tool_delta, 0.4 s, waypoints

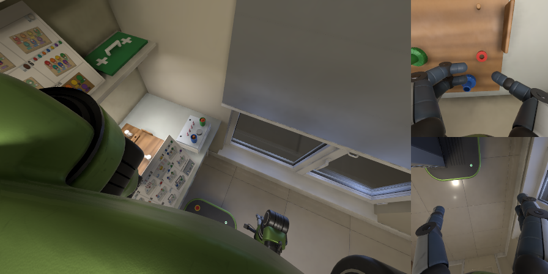R 251 921 -47, 5 99 10, 42 -11 90, 126, tips 0 -75 146, 12 74 147, -12 74 147. L -652 902 190, 0 100 1, -57 1 -82, 38, tips 0 28 130, 12 -27 131, -12 -27 130. Base. Head 25 62. Camera 991, 0 88 47, 100 0 0

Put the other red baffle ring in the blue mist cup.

R500500500500500500500i500500500m500500500 L503507583500501500499t500500500i500500500m500500500 B500500500 E500500
